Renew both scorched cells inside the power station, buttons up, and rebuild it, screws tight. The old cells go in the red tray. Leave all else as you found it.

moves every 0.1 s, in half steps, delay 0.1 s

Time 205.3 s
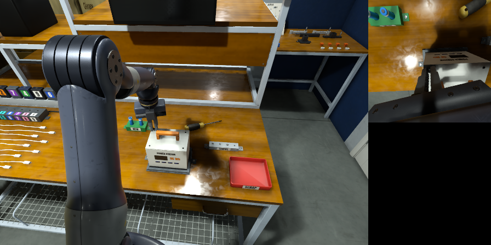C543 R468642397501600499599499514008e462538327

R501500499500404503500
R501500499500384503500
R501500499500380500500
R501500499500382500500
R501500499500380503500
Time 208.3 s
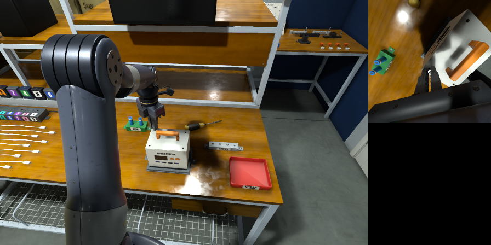C543 R469639397500600499572499430008e462537325

R559468500500508500500
R586480501500522500500
R603494500500534500500
R609502500500540500500
R608504501500542500500
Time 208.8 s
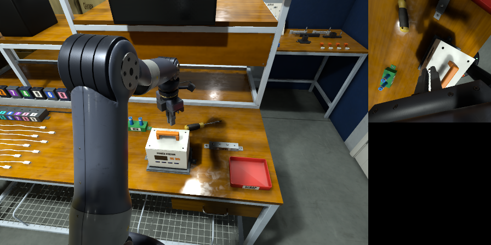C543 R492635398499600499554500416008e472538325

R608508501500542500500
R608514501499540499500
R605528501500540497500
R599542502501540499500
R595550500501540499500
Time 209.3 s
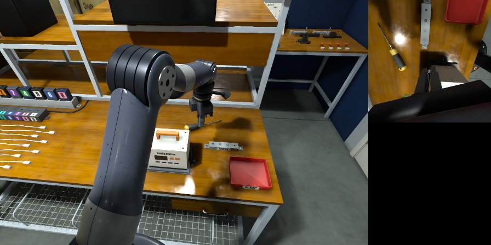C543 R518640399499600499522500402008e483544330

R595554500501540499500
R593554502500538500500
R592554500500532500500
R589556501500518497500
R581558501
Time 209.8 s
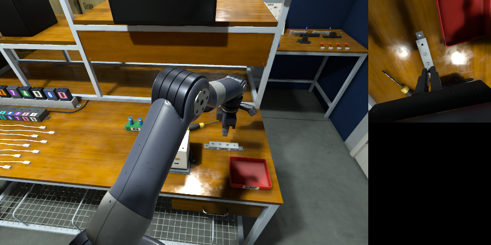C543 R546656399499600499488499401008e502562337

R555554499
R531546499
R511524500
R501506499500500500500
hold
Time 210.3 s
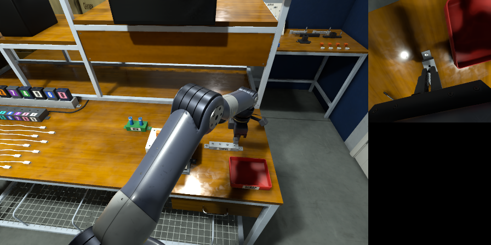C543 R554666399499600499488499401008e507570340

hold
hold
hold
R497498497
R496496499
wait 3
R500510497
